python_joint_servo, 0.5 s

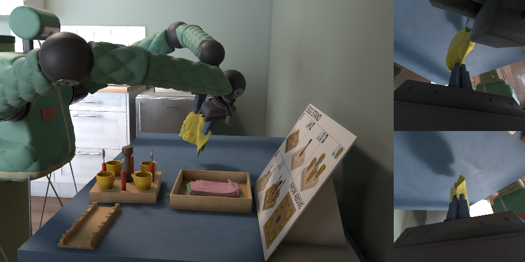R joints 112 33 -112 91 -36 78 88, 761 -49 141, -42 40 -81, -68 -74 -1, 3. L joints 120 21 -110 94 125 -97 24, 715 5 203, -26 21 -94, -67 -75 1, 3. Torso joints 461. Base. Camera 994 -1276 419, -21 95 -22, 98 22 2
right.servo_j([1.953, 0.571, -1.959, 1.593, -0.627, 1.357, 1.545])
right.gripper.move(0.003)
left.servo_j([2.088, 0.362, -1.923, 1.648, 2.190, -1.700, 0.423])
left.gripper.move(0.003)
torso.move(0.461)
base.move(0.000, 0.000, 0.000)

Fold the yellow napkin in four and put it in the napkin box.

right.servo_j([1.970, 0.491, -1.966, 1.486, -0.752, 1.501, 1.342])
right.gripper.move(0.005)
left.servo_j([2.070, 0.390, -1.892, 1.679, 2.147, -1.539, 0.674])
left.gripper.move(0.000)
